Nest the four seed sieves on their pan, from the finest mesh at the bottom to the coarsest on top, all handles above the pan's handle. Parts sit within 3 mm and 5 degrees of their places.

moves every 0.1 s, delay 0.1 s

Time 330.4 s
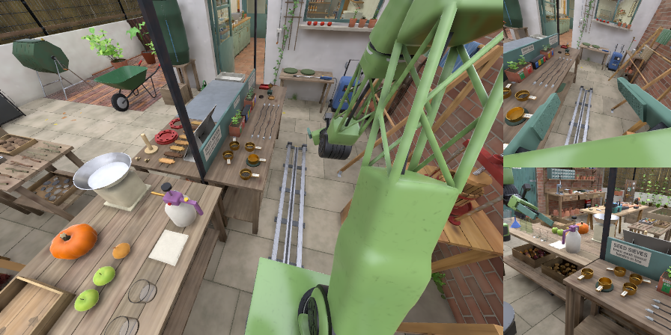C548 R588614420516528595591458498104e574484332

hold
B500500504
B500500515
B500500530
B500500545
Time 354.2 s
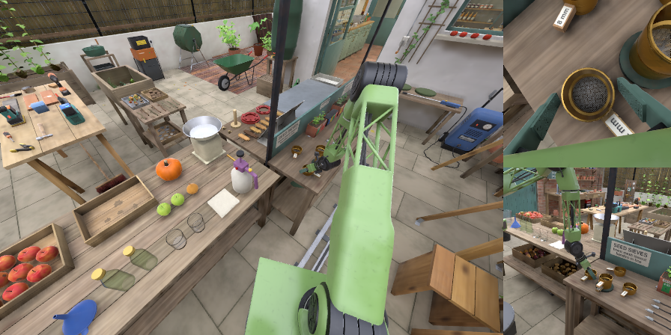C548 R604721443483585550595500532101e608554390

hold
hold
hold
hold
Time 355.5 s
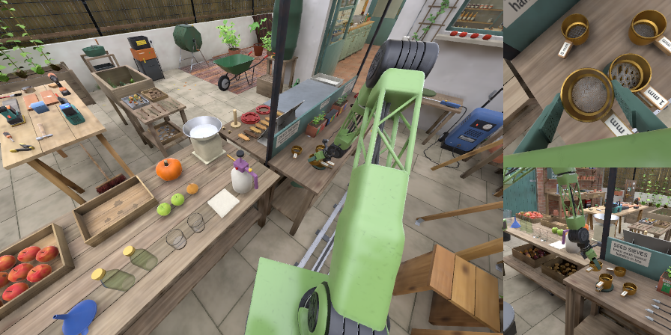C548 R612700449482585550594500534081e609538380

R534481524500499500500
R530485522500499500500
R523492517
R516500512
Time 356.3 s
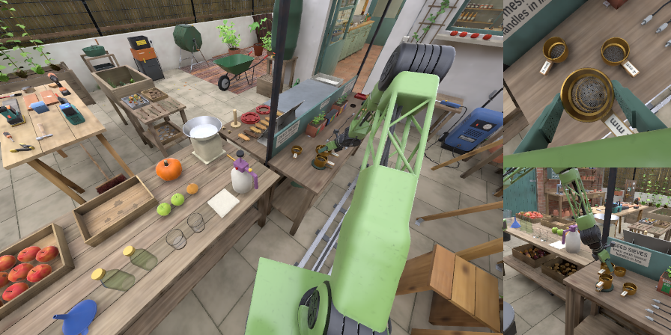C548 R630693463481585549593501536081e619540377

hold
hold
R500508500
R500516499
R500521500
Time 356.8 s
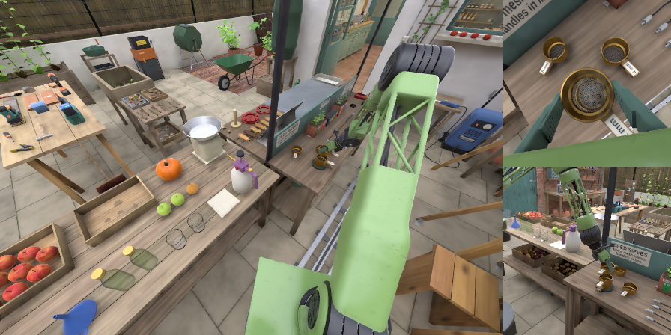C548 R631694463481585549593500536081e619541378

R500520500
R500517500
R500512500
R500508499
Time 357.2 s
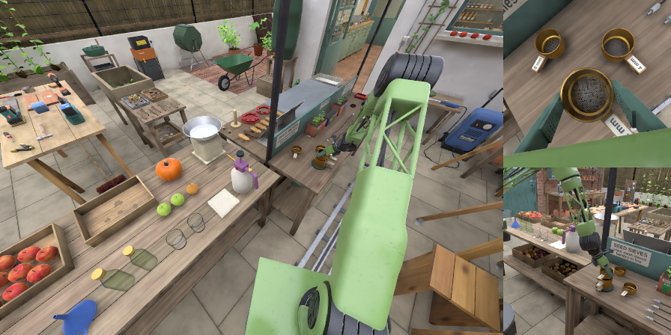C548 R630702463481585549593501536081e620547381

R500507499
R500506500
R500504500
hold
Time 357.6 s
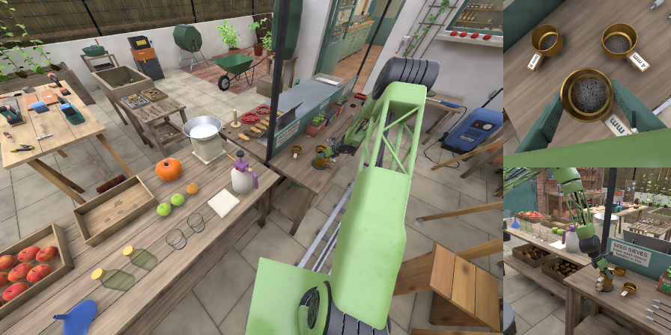C548 R630705462481585549593501536081e621549382

hold
R500501500500500500524
hold
hold
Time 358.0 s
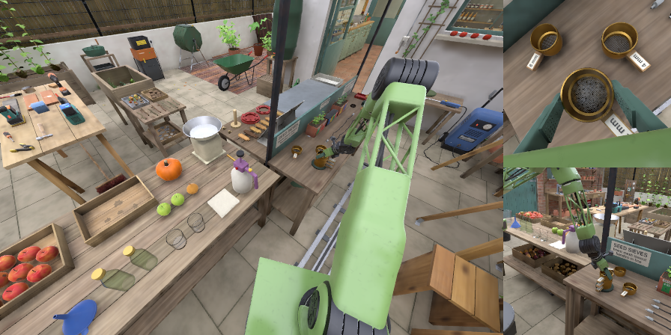C548 R630706463481585549593501536081e621550383

hold
hold
hold
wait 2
R501489498
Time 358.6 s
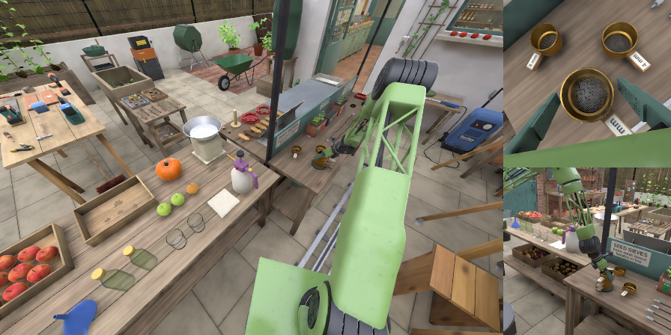C548 R630706463481585549593501536104e621550383

R502477496
R503464495500499500500
R505462499500497500500
R510471516501495500500
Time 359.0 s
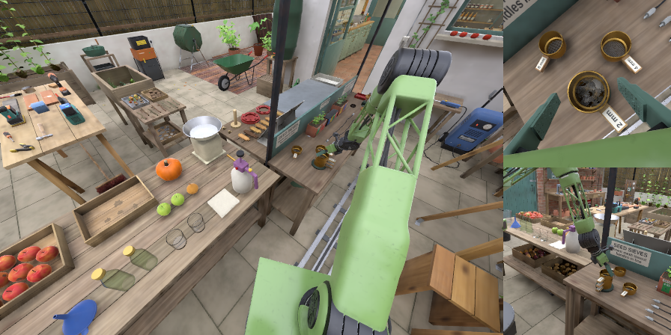C548 R631695461480585549593500537104e620543378

R514487534501494501500
R515504546501494501500
R515511548502493500500
R515515547502493500500
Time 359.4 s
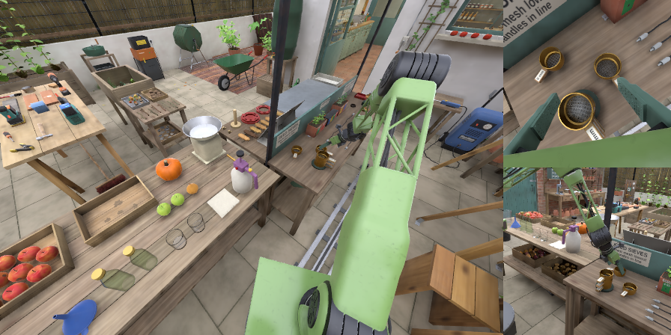C548 R637691476475584548589501545104e622545379

R515518545502494501500
R512523537502495501500
R508528526502495501500
R504527515501496500500
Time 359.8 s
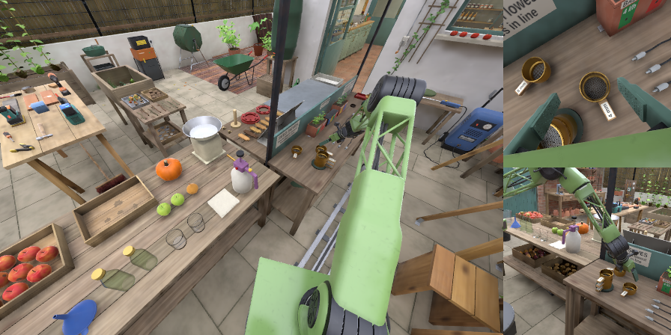C548 R642698491471583547585501552104e626563387

R501522507501497500500
R500513502
R500509500
hold
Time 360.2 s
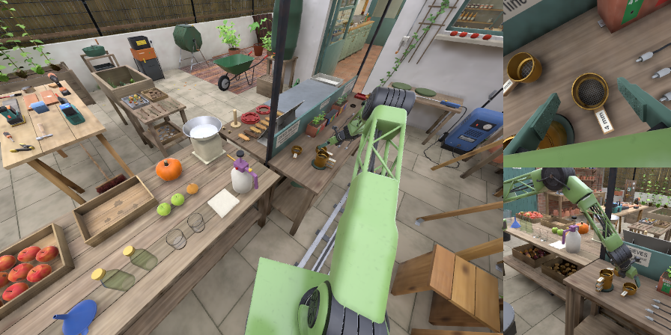C548 R644708495468582547583500556104e629574391

hold
R500500500
hold
R500502500
R499509502
R497516503
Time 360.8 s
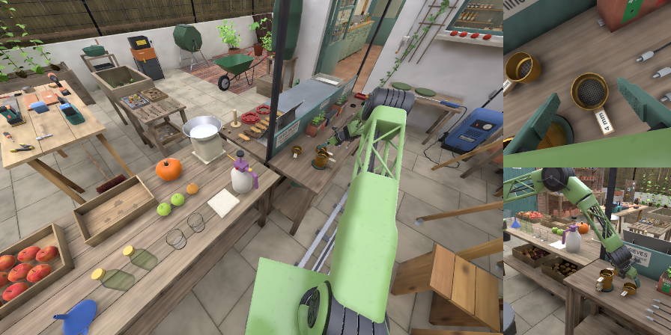C548 R644708495468582547583500556104e629575391

R497520504
R498520503
R499518503
R498515502
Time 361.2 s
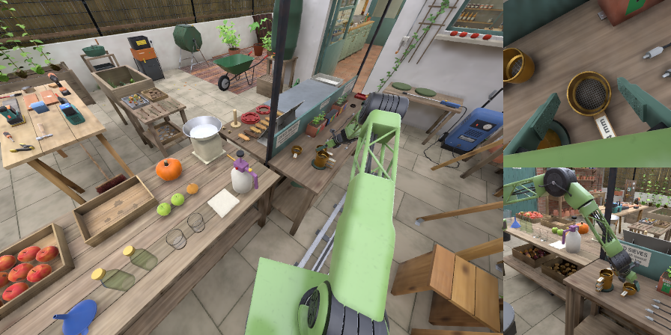C548 R643716497468582547583500556104e629581394

R499511501
R500507500
R500503500
hold
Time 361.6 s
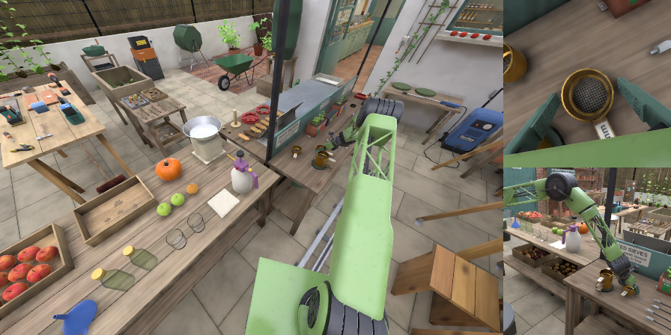C548 R642721497468582547583500556104e629585395

R500500500500500500464
hold
hold
hold
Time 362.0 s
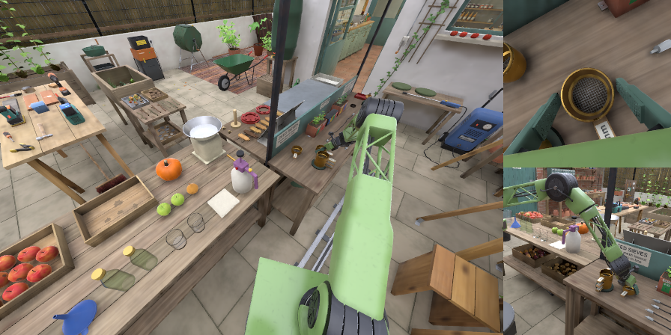C548 R642721497468582547583500556099e629586395

hold
hold
hold
hold
R500489500
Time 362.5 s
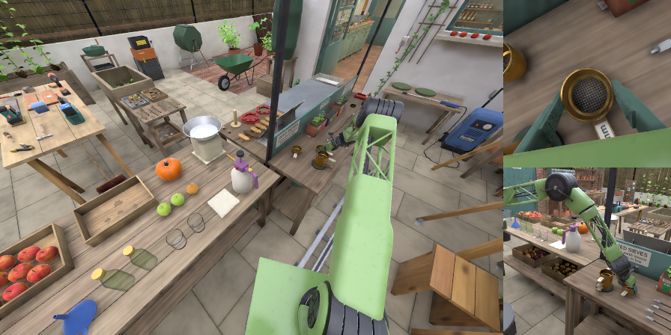C548 R642721497468582547583500556080e629586395

R500476500
R499464499500499500500
R498460497
R496457489500499500500
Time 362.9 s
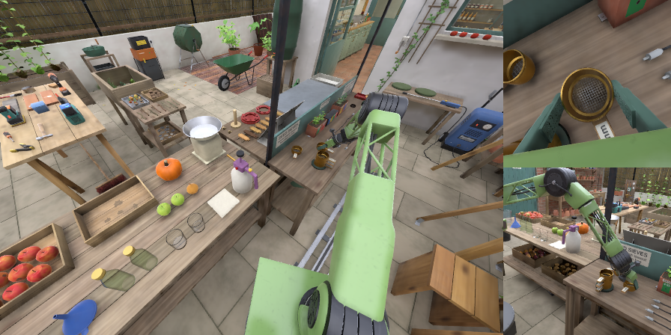C548 R642713497468582547583500556080e628579393

R493457478500498500500
R489463467500497500500
R487471460
R485475457499498501500
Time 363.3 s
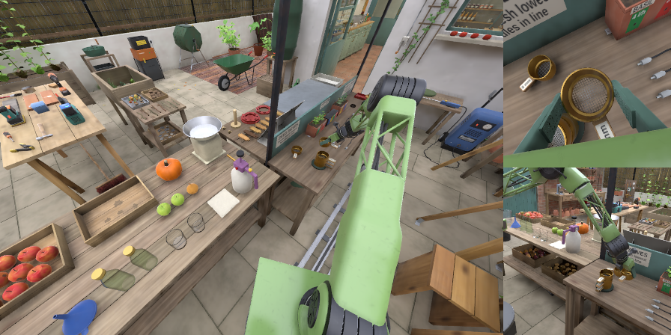C548 R639695489467582547581500558080e626560386

R486476457499497501500
R487480461
R489484465500498500500
R491493473
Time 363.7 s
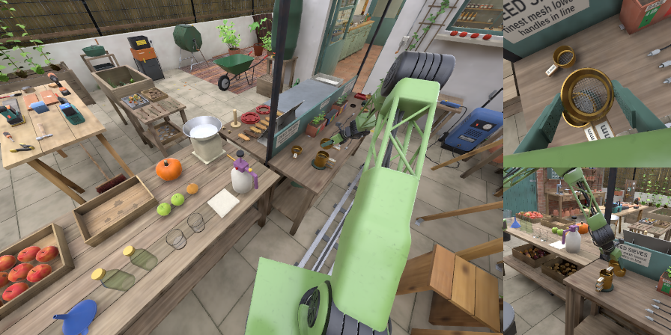C548 R633685471465582545579500561080e624543377

R494502481499499500500
R497507490499499500500
R499506496
hold
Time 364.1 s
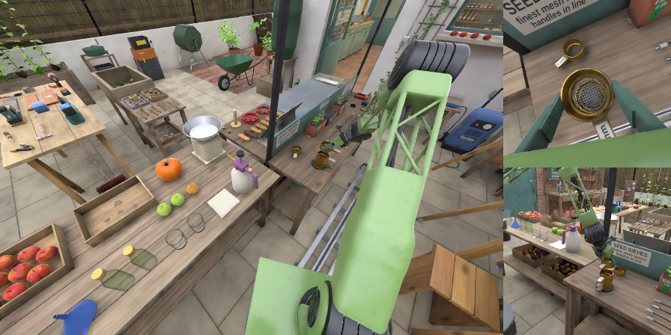C548 R630684463465582545578500562080e623538374

hold
hold
R500508500
R500517500
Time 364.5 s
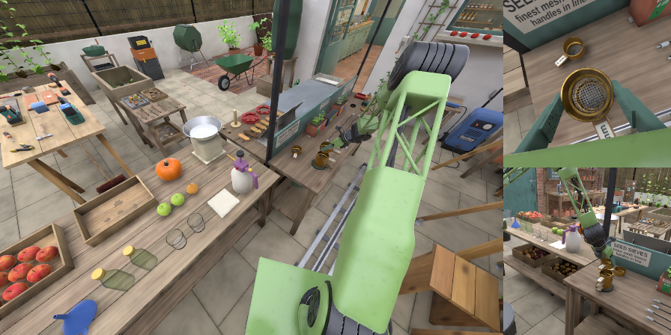C548 R630685462465582544578500562080e623538374

R500521501
R500519500
R500516499
R500513500
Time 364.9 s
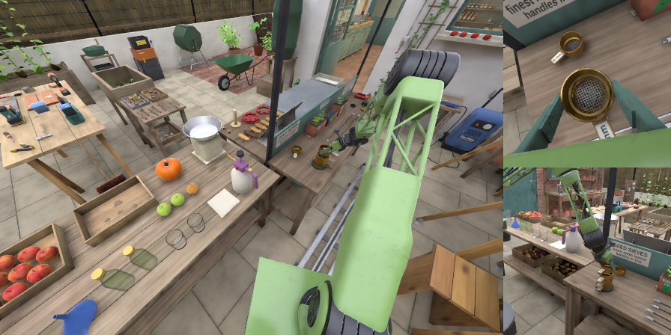C548 R630693462464582544578500562080e625544377

R500508500
R500506500
R500505500
R500504500
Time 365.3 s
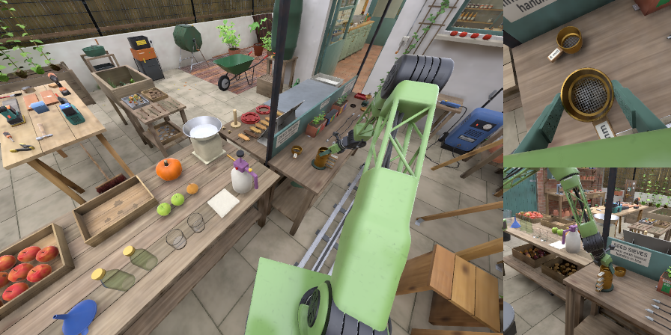C548 R630697462465582544578500562080e626547379

R500502500
hold
hold
R500501500500500500524
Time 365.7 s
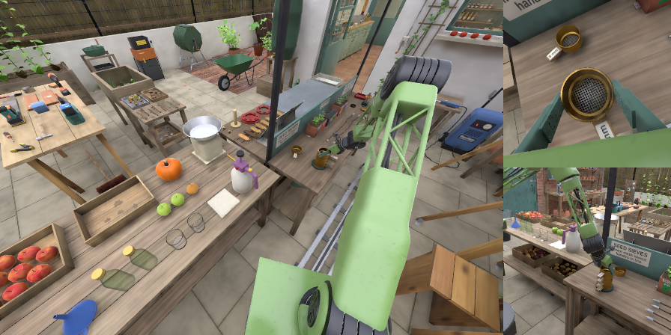C548 R630698462465582544578500562080e626548379

hold
hold
hold
hold
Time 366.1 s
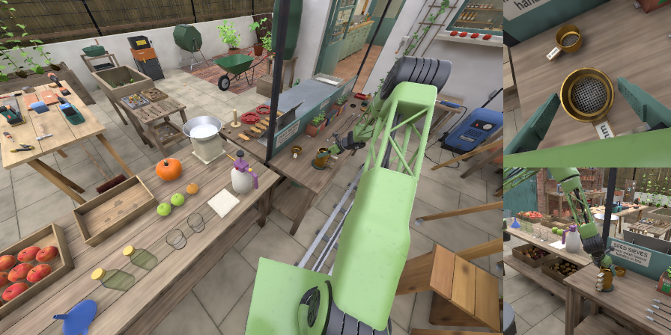C548 R630698462465582544578500562104e626548379

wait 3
R501489499501500501500
R501477498502501501500
R496468501501504500500
R488470508499510499500
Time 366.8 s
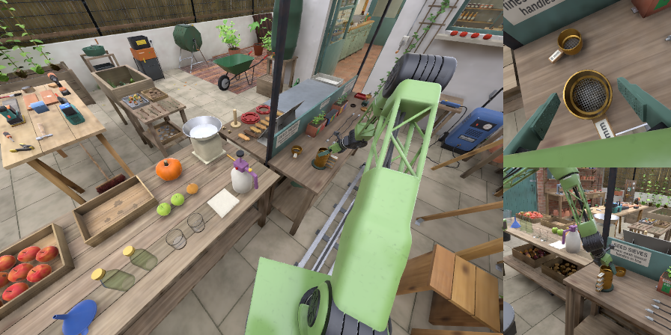C548 R630694462464581546579500562104e626545377

R477485519495518498500
R470501526492525496500
R464512531492529497500
R463512531495530498500
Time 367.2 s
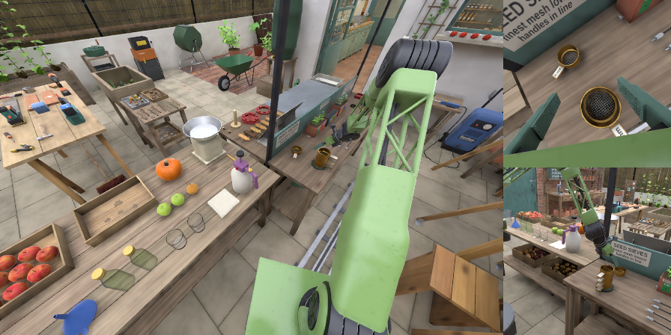C548 R624686467475584548589501545104e612537379

R467511529498528499500
R469510527499526499500
R472510524500524499500
R474508523502521499500
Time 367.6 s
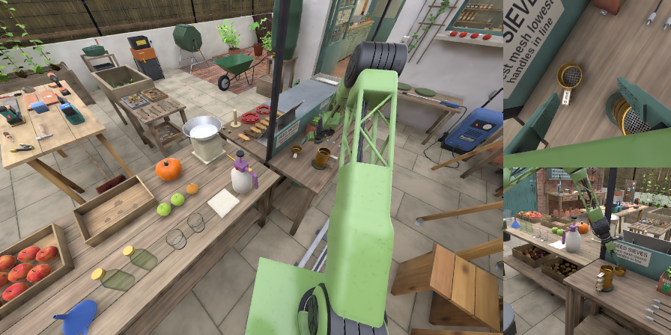C548 R608692481499588548600501500104e593541387

R476508522503520499500
R478512520504520499500
R481520518505522498500
R486527514505522498500
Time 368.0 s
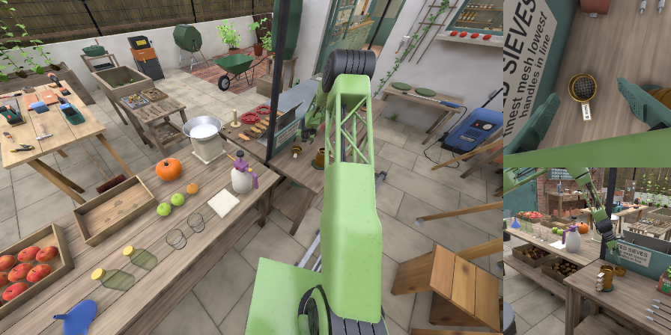C548 R597696490515586548595500470104e579547393

R492528509503518498500
R499521502502513498500
R501512500501507499500
R500507500501503500500
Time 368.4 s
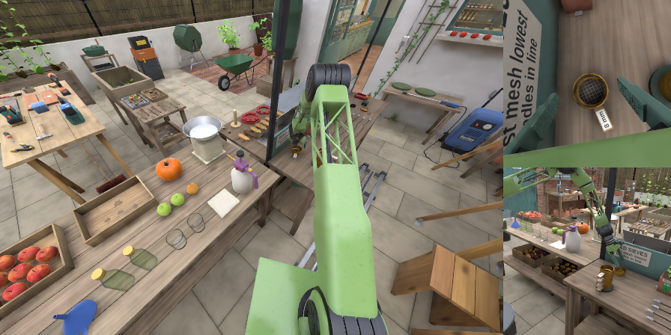C548 R594706494531583546584500445104e570558400

hold
hold
hold
R502509502
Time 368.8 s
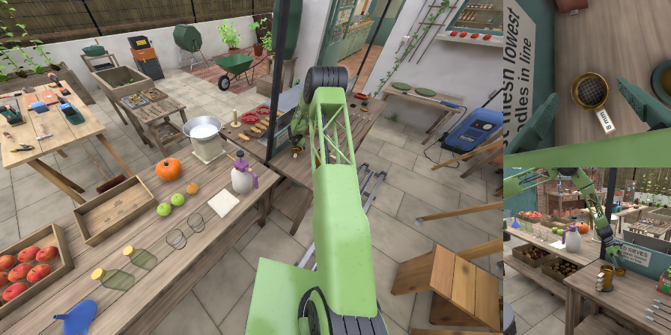C548 R594708494532583546582500443104e569560400

R503517504
R503522504
R502519502
R502516502
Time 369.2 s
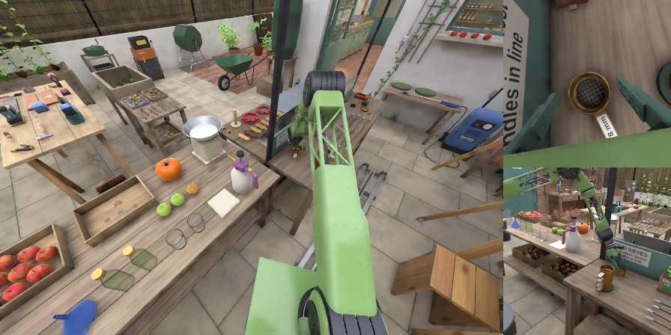C548 R594713495532583546582500443104e570565402

R501515502
R501512501
R500507501
hold
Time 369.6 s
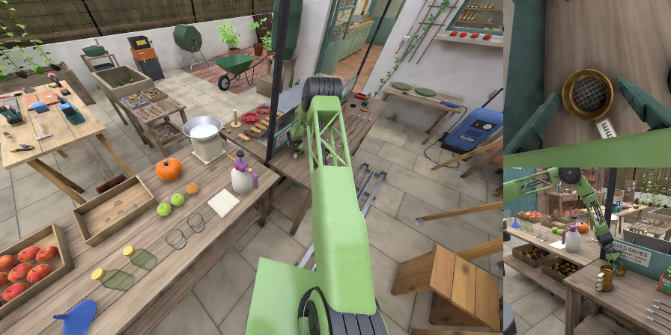C548 R595721495532583546582500443104e571570405

R500501500
R500501500500500500464
hold
R500500500
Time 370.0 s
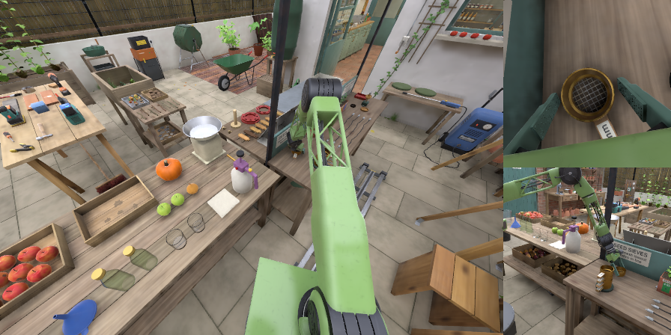C548 R595721496532583546582500443103e571571405

hold
hold
hold
hold
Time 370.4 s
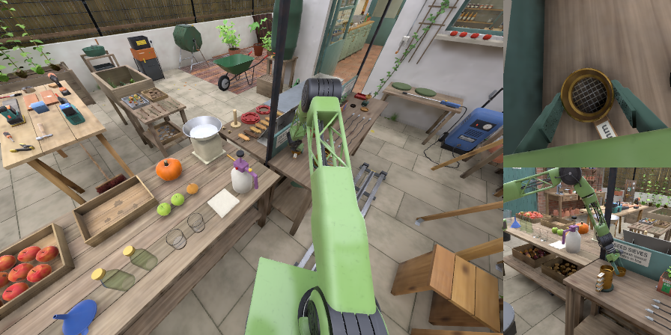C548 R595721496532583546582500443081e571571405

hold
R500488500500498500500
R500476499499494500500
R502464497498487501500
R504459495496481502500
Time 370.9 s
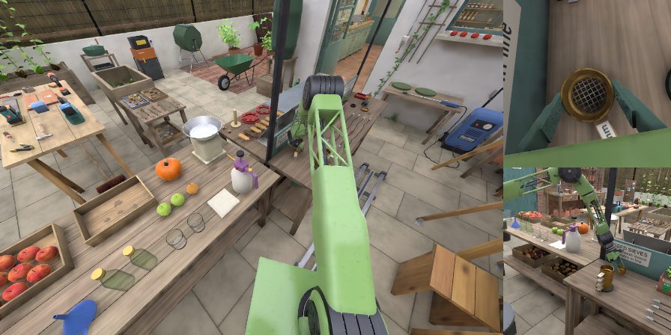C548 R595716496530583547584500446081e571567403

R509458490496478502500
R513459486496476502500
R518465482496477501500
R521470480497478501500
